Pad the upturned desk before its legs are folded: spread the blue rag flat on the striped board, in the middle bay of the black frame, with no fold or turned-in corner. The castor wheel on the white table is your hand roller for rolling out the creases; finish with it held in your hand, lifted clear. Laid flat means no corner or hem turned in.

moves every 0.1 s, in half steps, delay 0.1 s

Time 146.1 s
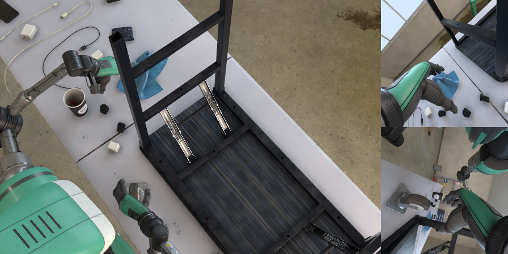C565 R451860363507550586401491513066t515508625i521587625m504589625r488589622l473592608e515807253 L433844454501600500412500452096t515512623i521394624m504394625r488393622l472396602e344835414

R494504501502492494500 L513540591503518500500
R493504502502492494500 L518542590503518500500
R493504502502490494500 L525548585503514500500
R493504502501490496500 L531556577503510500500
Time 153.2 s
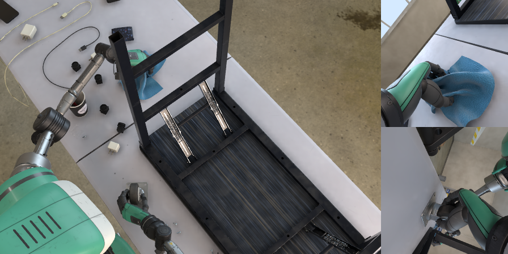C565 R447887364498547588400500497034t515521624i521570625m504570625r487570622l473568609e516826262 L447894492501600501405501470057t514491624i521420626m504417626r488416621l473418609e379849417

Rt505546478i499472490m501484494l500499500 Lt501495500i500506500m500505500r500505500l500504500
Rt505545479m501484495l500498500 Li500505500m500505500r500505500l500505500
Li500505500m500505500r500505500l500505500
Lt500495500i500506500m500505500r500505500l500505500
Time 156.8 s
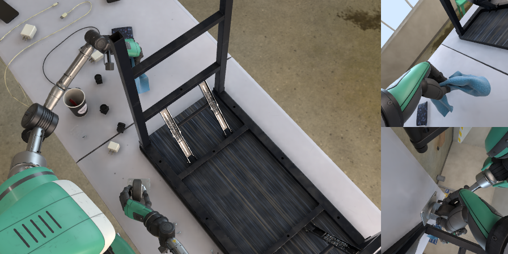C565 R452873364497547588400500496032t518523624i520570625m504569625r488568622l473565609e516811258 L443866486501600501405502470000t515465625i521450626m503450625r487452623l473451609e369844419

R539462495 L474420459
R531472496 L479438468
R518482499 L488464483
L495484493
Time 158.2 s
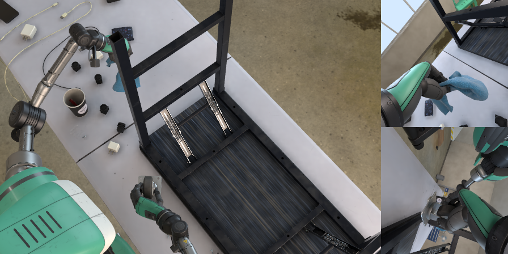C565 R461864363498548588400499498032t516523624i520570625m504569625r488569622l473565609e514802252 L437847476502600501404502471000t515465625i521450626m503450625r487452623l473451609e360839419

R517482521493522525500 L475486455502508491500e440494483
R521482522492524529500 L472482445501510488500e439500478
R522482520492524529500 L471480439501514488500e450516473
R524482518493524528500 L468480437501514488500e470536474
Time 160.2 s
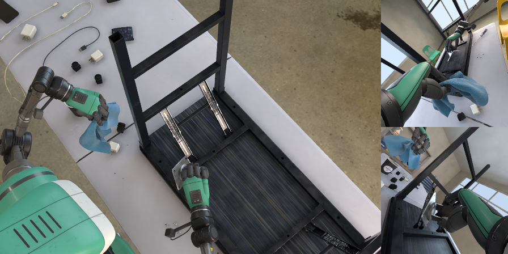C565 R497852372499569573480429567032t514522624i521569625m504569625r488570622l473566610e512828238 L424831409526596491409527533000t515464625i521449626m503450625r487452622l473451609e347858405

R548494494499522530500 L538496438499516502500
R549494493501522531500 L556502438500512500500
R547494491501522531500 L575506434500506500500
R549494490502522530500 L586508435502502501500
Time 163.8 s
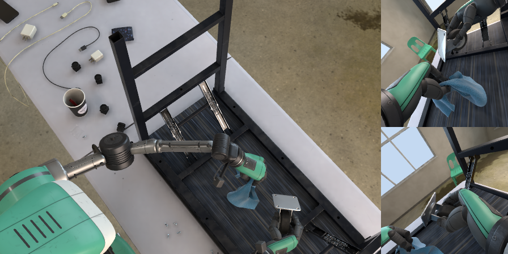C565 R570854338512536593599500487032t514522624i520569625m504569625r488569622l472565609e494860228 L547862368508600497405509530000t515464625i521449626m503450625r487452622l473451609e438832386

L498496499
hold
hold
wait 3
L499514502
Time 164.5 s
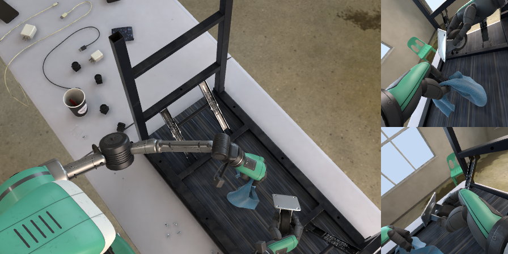C565 R570854338512536593599500487032t514522624i520569625m504569625r488569622l472565609e494860228 L547861368508600497405509530000t515464625i521449626m503450625r487452622l473451609e438832386

L497530500e497504508
L495544493e491512511
L490548484
L481546475
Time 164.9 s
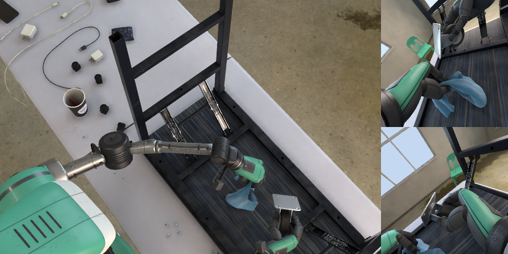C565 R570854338512536593599500487032t514522624i520569625m504569625r488569622l472565609e494860228 L546869367508600497405509531000t515464625i521449626m503450625r487452622l473451609e437833387

Rt506547478m500486495l501499500 L478536470
L477530467
L481532470
L500532480
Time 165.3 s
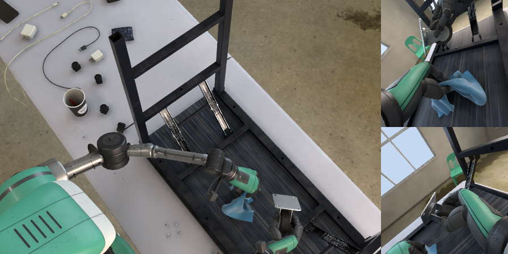C565 R570854338512536593599500487032t515522624i520569625m504569625r488569622l472565609e494860228 L542877361509600497405509530000t515464625i521449626m503450625r487452622l473451609e434840389

L521530493
L531526499e525484468
R498498499 L535522504e529474467
L528516507e525478468
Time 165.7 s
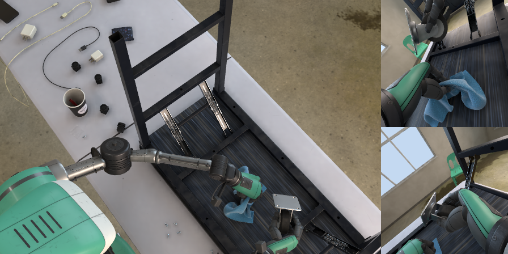C565 R570854338512536593599500487032t515522624i520569625m504569625r488569622l473564609e494860228 L546883359508600497405509531000t515464625i521449626m503450625r487452622l473451609e436841385

L519512505e518486474
L510504503e510492485
Le504498495
hold
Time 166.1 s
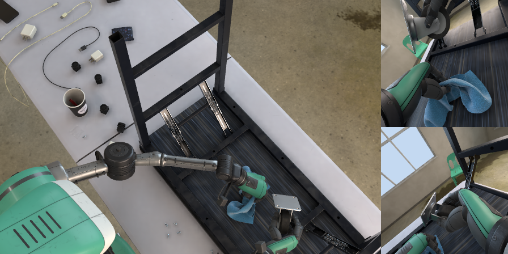C565 R570854338512536593599500487032t516522624i520569625m504569625r488569622l473564609e494860228 L550886360508600497405509531000t515464625i521449626m503450625r487452622l473451609e440837379

hold
Lt507452471i496529484m502513492r500501499l499499500
L498496499t504467485i498513494m501500498r499490502l496490502
L498494499t500505500i500482502m500475502r499474503l496470502e501490506
L500490500t499535500i500460500m499465501r498458499l500459498e501484508
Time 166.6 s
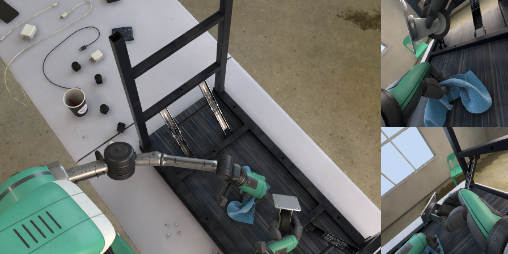C565 R570854338512536593599500487032t516522624i520569625m504569625r488569622l473564609e494860228 L550885359508600497405509531001t515462624i520447626m504445626r487446624l470444611e440837380

L499480502t500543500i501463499m500463499r500469498l502471497e501480511
L496466502t500531499i500474497m500478498r502484497l502486496e498474516
L492450501t500511498i500491498m500491498r502492498l502493497e493462525
L483442502500498497500t500501500e486462537
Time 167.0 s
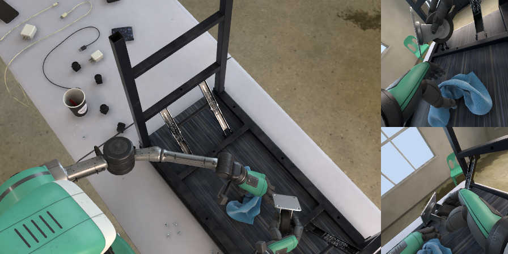C565 R570854338512536593599500487032t516522624i520569625m504569625r488569622l473564609e494860228 L550880360508600497405509531079t515501624i521407625m504406625r487409622l471410609e440833382

L461450508499494492500
L439462513497490485500
L417474519495486481500e413510602
L400478521494484475500e395522595
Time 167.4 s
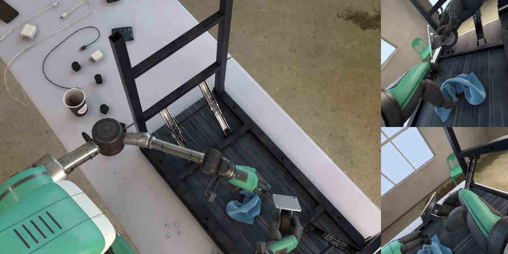C565 R570854338512536593599500487032t516522624i520569625m504569625r488569622l473564609e494860228 L541871362517599497405517525080t515500625i521406625m504405625r488405621l473407608e432828396

L402482518494484475500e397526577
L423482514495486481500e418520550
L451492507496492489500e449516526
L480496502e479506511
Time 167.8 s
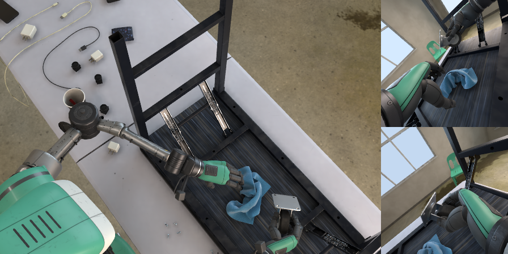C565 R569854338512536593599500487032t516522624i520569625m504569625r488569622l473564609e494860228 L523867366533594496407533513080t515500625i521406625m504405625r488405621l473407608e412832413

Rt504547478r500492497
L500500500
hold
hold
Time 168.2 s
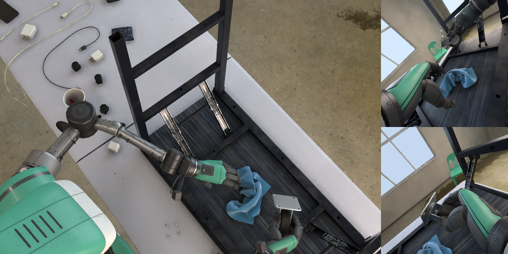C565 R570854338512536593599500487032t515522624i520569625m503569625r487569621l473564609e494860228 L522867366534594496407534513080t515500625i521406625m504405625r488405621l473407608e409833414

R494504518503500500500
R492512539
R489522560504500498500
R486526576507498498500
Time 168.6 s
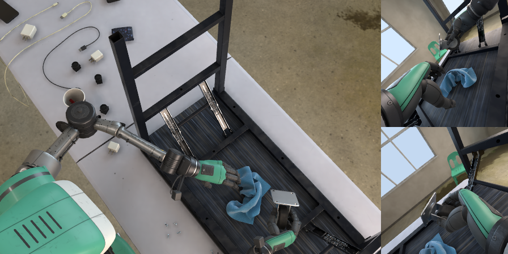C565 R569856343512535593599500487032t515522624i520569625m503569625r487569621l473564609e494863232 L522867366534594496407534513080t515500625i521406625m504405625r488405621l473407608e409833414

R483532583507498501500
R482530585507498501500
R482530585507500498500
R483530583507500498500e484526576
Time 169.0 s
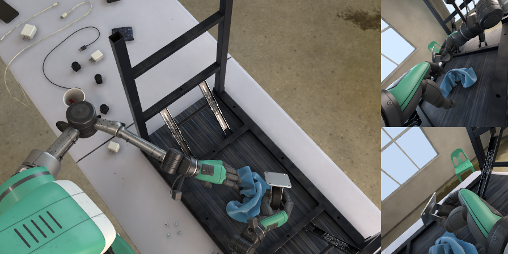C565 R565863361511530595599500489032t515522624i520569625m503569625r487569621l473564609e492872247 L522867366534594496407534513080t515500625i521406625m504405625r488405621l473407608e409833414

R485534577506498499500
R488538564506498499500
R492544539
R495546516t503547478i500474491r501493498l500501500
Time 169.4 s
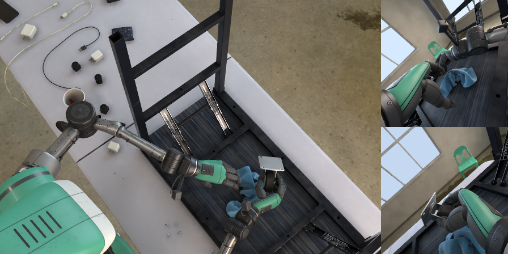C565 R562871377510526596600500490032t515522624i520569625m503569625r487568621l473564609e488877263 L522867366534594496407534513080t515500625i521406625m504405625r488405621l473407608e409833414

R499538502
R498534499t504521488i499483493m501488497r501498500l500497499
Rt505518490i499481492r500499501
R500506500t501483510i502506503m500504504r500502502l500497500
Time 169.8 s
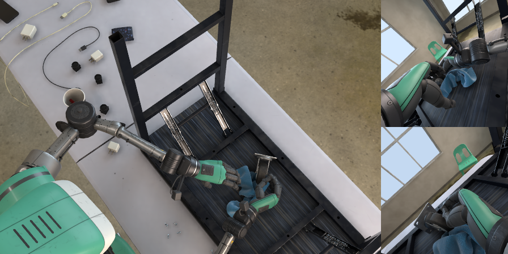C565 R562879378510526596599500490000t514552615i517556622m504556622r488562619l473563609e485879265 L522867366534594496407534513080t515500625i521406625m504405625r488405621l473407608e409833414

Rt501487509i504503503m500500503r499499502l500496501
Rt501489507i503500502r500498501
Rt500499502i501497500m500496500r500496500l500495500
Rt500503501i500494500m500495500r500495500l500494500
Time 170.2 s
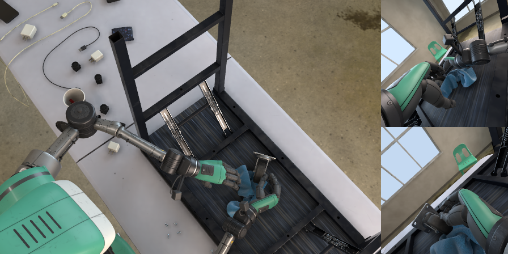C565 R562879378510526596599500490002t515540624i521559626m504556625r488561622l472559610e485880266 L522867366534594496407534513080t515500625i521406625m504405625r488405621l473407608e409833414

Ri500495500m500495500r500495500
Rt500500501m500499500l500498500
R502494497t500491500i500505500m500508500r500504500l499508500 L493498502
R508486493t500486500i500511500m500514500r500510500l500511500 L482496506
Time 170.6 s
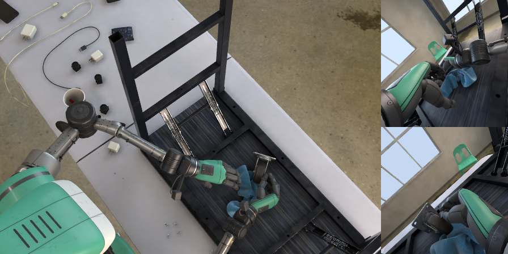C565 R562879378510526596599500490000t515541625i521554626m504553625r488556621l472554610e485880266 L522867366534594496407534513080t515500625i521406625m504405625r488405621l473407608e409833414

R515472491t500482499i500516500m500515500r500515500l499515500 L469494514500500503500
R519462489t500478499i500518500m500517500r500517500l500514500 L458492521501500506500
R513460493492504501500t500479499i500518500m500518500r500513500l501516500 L454492523
R503466500479508504500t500486500i500514500m500514500r500514500l500514500 L452492523499500504500
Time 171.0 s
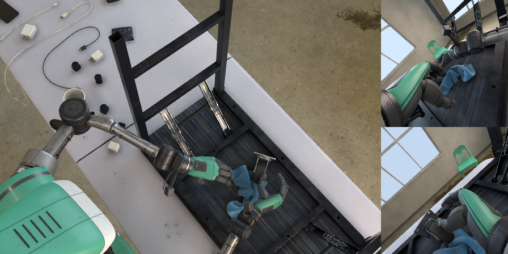C565 R566873376510526596599500489040t515519624i521574626m504573625r488574622l472573610e488877264 L515865369532595496406532513080t515500625i521406625m504405625r488405621l473407608e403832417

R492472507472510506500r500509500l501509500 L450492522501500506500
R484478510471512508500t500498500l500506499 L452492523501500506500
R481484511469512507500e518480532 L452492523499500504500
R480484512469512507500 L452490523499500504500
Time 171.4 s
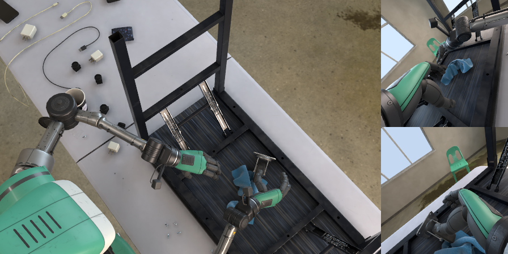C565 R564868377516545588598502481060t515509624i521584626m504584625r488585622l472585609e491874268 L504864374529596497405529513080t515500625i521406625m504405625r488405621l473407608e394830420

R480484512468512508500 L458490521501500506500
R480486512468512508500 L468494515
R479492514468512508500 L481496508e482488504
R478498516469512507500 L492500504499500502500
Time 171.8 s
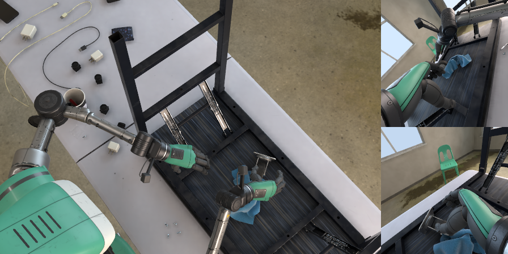C565 R560866379520565573596502472060t515509624i521584626m504584625r488585622l472587609e495869277 L496863378526596497404527513080t515500625i521406625m504405625r488405621l473407608e385828422

R479502517474510507500
R483506512479508504500 L500500500
R489506507488504503500
R496504502494502501500
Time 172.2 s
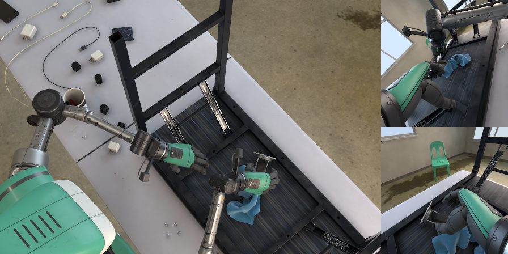C565 R556868382522578559594500465060t515509624i521584626m504584625r488585622l472587609e495864287 L495863379526597496404526513080t515500625i521406625m504405625r488405621l473407608e384827422

hold
R498498499
hold
R500506503
R502516507
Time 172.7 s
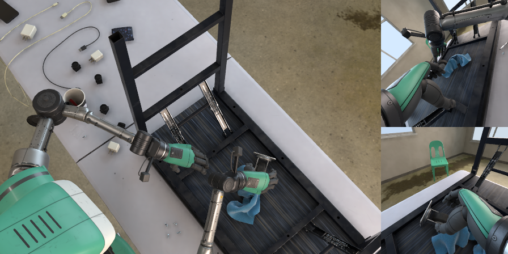C565 R556868382522578558594499465060t515509624i521584626m504584625r488585622l472587609e495864288 L495863379526597496404526513080t515500625i521406625m504405625r488405621l473407608e384827422

R505528514e503496502
R507538521e509488502
R508542522500500503500e506488505
R507538521
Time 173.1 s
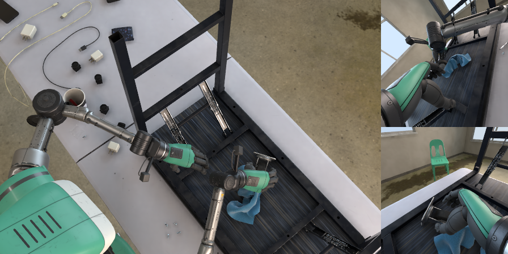C565 R557875385522578558594500465060t515509624i521584626m504584625r488585622l472587609e496863288 L495863379526597496404526513080t515500625i521406625m504405625r488405621l473407608e384827422

R505530519
R506520515
R504512508
hold
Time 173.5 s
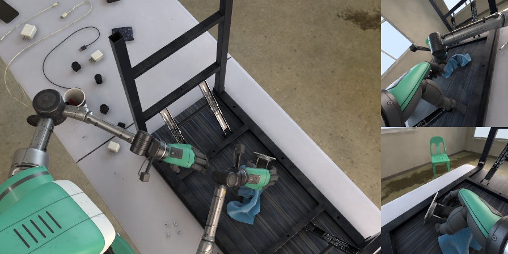C565 R558881389521579558594501465060t515509624i521584626m504584625r488585622l472587609e495862291 L495863379526597496404526513080t515500625i521406625m504405625r488405621l473407608e384827422

hold
Rt500502500m500499500r500499500l500499500
R500498500500500497500t500507500i500496500m500495500r500495500l500494500
hold
Ri500496500m500495500r500495500l500494500
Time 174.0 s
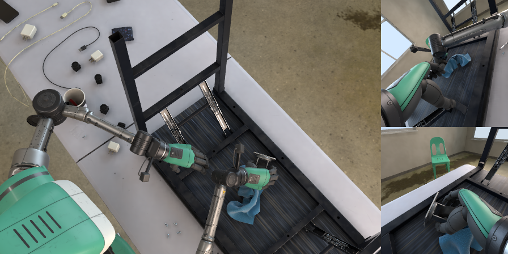C565 R558881389522578558594500465053t515513624i521582626m504581625r488582622l472582609e495862291 L495863379526597496404526513080t515500625i521406625m504405625r488405621l473407608e384827422

Rt500504500i500495500m500495500r500495500l500494500
R500500497i500495500m500495500r500495500l500494500
Rt500504500i500495500m500495500r500495500l500494500
Rt500504500i500494500m500495500r500495500l500494500
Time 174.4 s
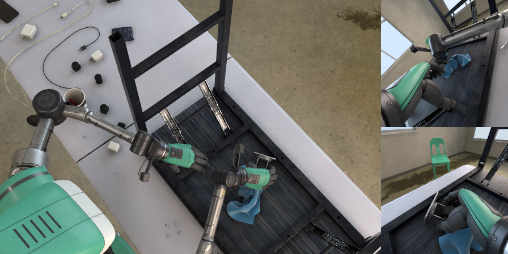C565 R558881389522578558594500465043t515518624i521576626m504575625r488576622l472575609e495862291 L495863379526597496404526513080t515500625i521406625m504405625r488405621l473407608e384827422

Rt500504500i500493500m500495500r500495500l500494500
Rt500499500i500493500m500495500r500495500l500495500
Rt500498500i500493500m499500500r500495500l500495500
Rt501510498i500495498m500498499r500494500l500498500
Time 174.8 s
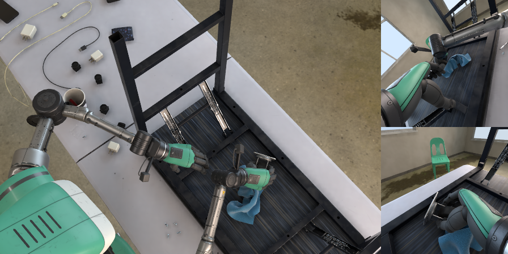C565 R558881389522578558594500465037t515518624i521569626m504570626r488570622l472568609e495862291 L495863379526597496404526513080t515500625i521406625m504405625r488405621l473407608e384827422

Rt503532492i500487496m500493498r500495499
Rt505547481i499479492m500488496r500494498
Rt505549478i499475490m500487495r501492497
Rt505548477i499472489m501485494l501499500
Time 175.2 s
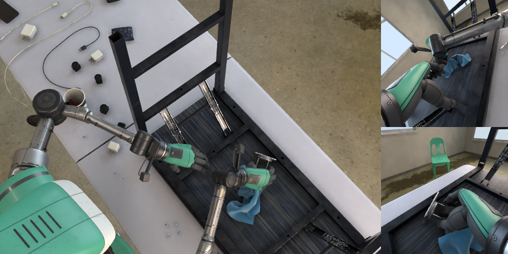C565 R558881389522578558594500465032t516522624i520569625m504569625r487568622l472566609e495862291 L495863379526597496404526513080t515500625i521406625m504405625r488405621l473407608e384827422

Rt504547478l501498500
Rr501493498l500498500
hold
hold
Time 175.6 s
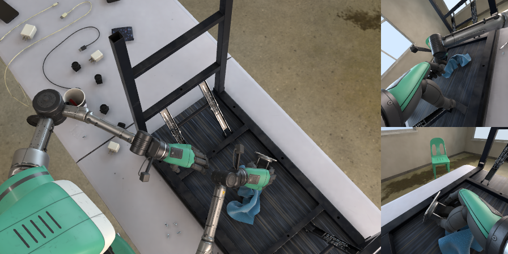C565 R558881389522578558594499465032t517522624i518569625m504568625r488567621l472564609e495862291 L495863379526597496404526513080t515500625i521406625m504405625r488405621l473407608e384827422

hold
R498490499
R497478495
R495460486506498499500t502547477i502471489
R498452480512496497500
R504458475521492493500
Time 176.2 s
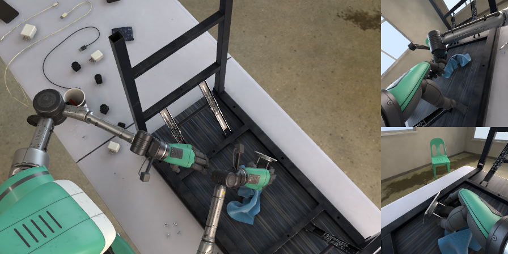C565 R558877388522578559594500466032t517522624i518569625m504568625r488567621l472564609e495862290 L496863379526597496404526513080t515500625i521406625m504405625r488405621l473407608e384827422

R510470475529486492500
R513480474533484493500
R513482474535484492500e502522433
R513480474535486492500t501547478e499518436
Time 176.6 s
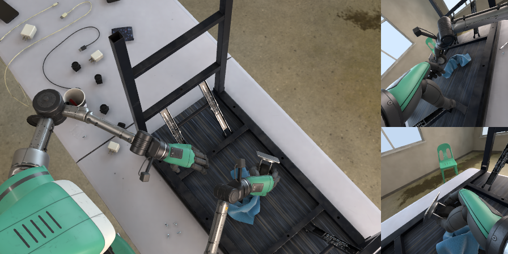C565 R559870383519564575597501474032t516522624i518569625m504568625r488567621l472564609e496867278 L495863379526597496404526513080t515500625i521406625m504405625r488405621l473407608e384827422

R514482475532486492500e496514444
R512484481526488493500
R508490486519492495500
R503492492512496497500
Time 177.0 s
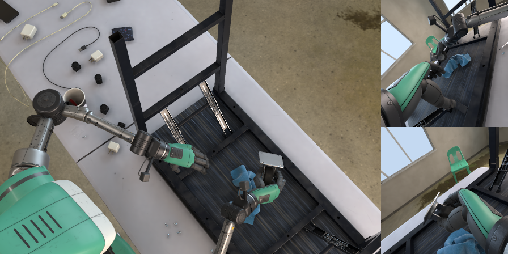C565 R562866379514544589599500484032t515522624i518569625m504569625r488568622l472564609e496870267 L495862379526597496404526513080t515500625i521406625m504405625r488405621l473407608e384827422

hold
hold
R498498499
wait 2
R495508506500498500500
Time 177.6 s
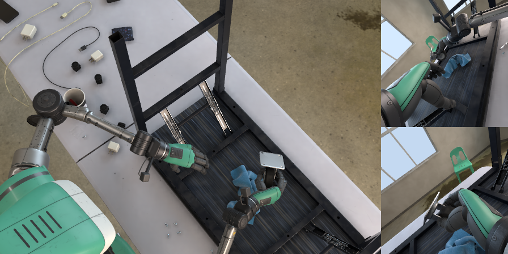C565 R563866378513539591599500486032t515522624i518569625m504569625r488568622l472564609e495871265 L495863379526597496404526513080t515500625i521406625m504405625r488405621l473407608e384827422

R489520514500496500500
R485532519499494502500
R485538519499494502500
R490538513500496500500
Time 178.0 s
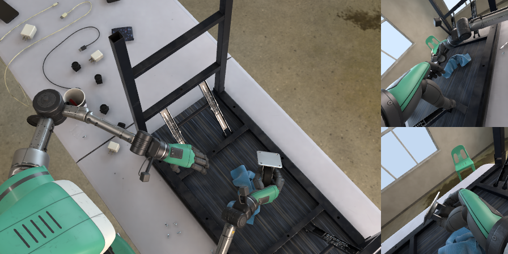C565 R561870381510539591599500488032t515522624i518569625m504569625r488568622l472564609e494872266 L495863379526597496404526513080t515500625i521406625m504405625r488405621l473407608e384827422

R496534505
R498522499
R498516499
hold
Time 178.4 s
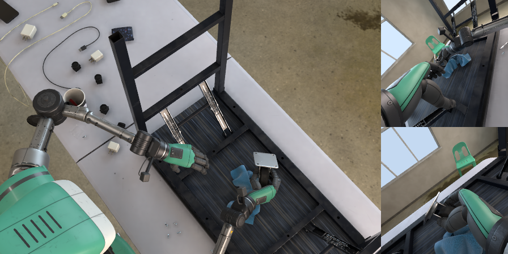C565 R560878383509539592600500490032t515522624i518569625m504569625r488568622l472564609e491874267 L495863379526597496404526513080t515500625i521406625m504405625r488405621l473407608e384827422

hold
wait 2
R498498499
R498500499t501547478r500493498
hold
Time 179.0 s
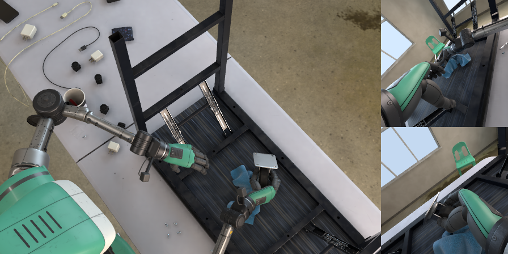C565 R559879383509539592600500490032t515522624i518569625m504569625r488568622l472564609e491875267 L495863379526597496404526513080t515500625i521406625m504405625r488405621l473407608e384827422

R500500500
hold
hold
R501500498
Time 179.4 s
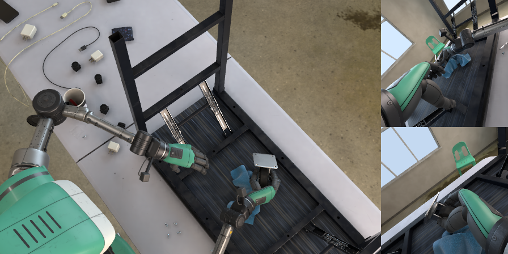C565 R559879383509539592600500490032t514522624i518569625m504569625r487568622l472564609e491875267 L495863379526597496404526513080t515500625i521406625m504405625r488405621l473407608e384827422

R507500495
R513500490
R525500484
R534498479
